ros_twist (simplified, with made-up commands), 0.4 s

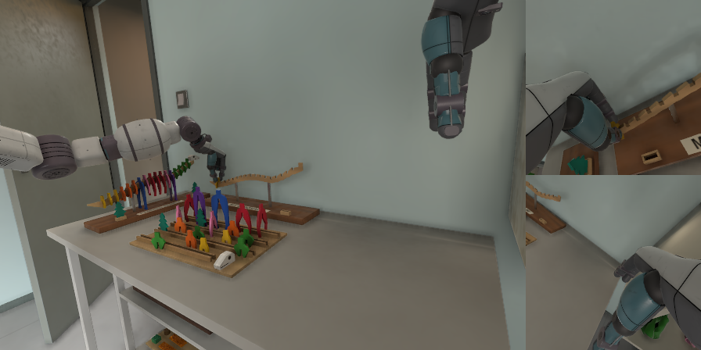R 517 -620 327, 0 0 -100, 100 0 0, 119, tips 21 -14 152, 30 130 154, 6 130 155. L 1000 183 119, 4 2 -100, -100 1 -4, 1, tips 22 -44 153, 24 -74 155, 9 -56 79. Base. Camera 90 -601 338, 84 51 -18, 51 -86 -6

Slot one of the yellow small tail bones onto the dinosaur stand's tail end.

right_twist: {linear: {x: 0.000, y: 0.000, z: 0.000}, angular: {x: 0.00, y: 0.00, z: 0.00}}
right_gripper: {position: 0.119}
right_thumb: {thumb_x: 0.000, thumb_y: 0.000, thumb_z: 0.000}
right_index: {index_x: 0.000, index_y: 0.000, index_z: 0.000}
right_middle: {middle_x: 0.000, middle_y: 0.000, middle_z: 0.000}
left_twist: {linear: {x: -0.001, y: 0.002, z: 0.007}, angular: {x: 0.00, y: 0.00, z: 0.00}}
left_gripper: {position: 0.003}
left_thumb: {thumb_x: -0.004, thumb_y: 0.022, thumb_z: 0.004}
left_index: {index_x: -0.006, index_y: -0.024, index_z: 0.005}
left_middle: {middle_x: 0.000, middle_y: 0.000, middle_z: 0.000}
cmd_vel: {linear: {x: 0.000, y: 0.000}, angular: {z: 0.000}}
